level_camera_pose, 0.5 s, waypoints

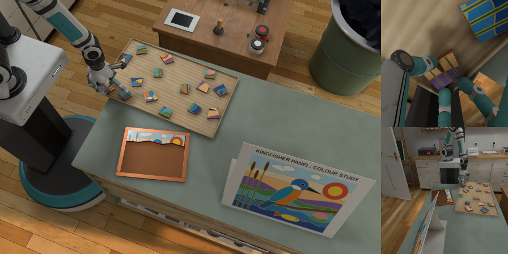R -325 1084 711, 0 100 0, -64 0 -77, 39, tips 0 -28 147, 112 -36 129, 16 21 147, -16 22 147, -112 -36 129. Base. Camera 1113, 4 90 43, 100 -4 0
R419771428500600500436500423039t500500500i500500500m500500500r500500500l500500500 B500500500

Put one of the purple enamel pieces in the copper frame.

R419771428500600500437501423017t500524494m495491499r506490497
